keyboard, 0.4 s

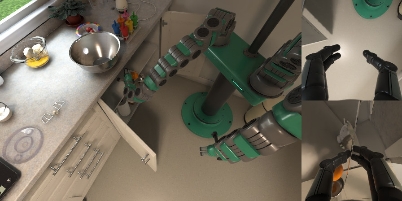R -227 894 787, -26 13 96, 35 -91 22, 0, tips 0 -9 145, 12 8 146, -12 4 145. L 283 831 165, 3 99 16, 100 -4 1, 55, tips 0 36 145, 12 -36 147, -12 -35 146. Camera 1395, -3 87 50, 100 4 0

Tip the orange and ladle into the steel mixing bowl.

R> d8 r6 w3 k1 e2 j5
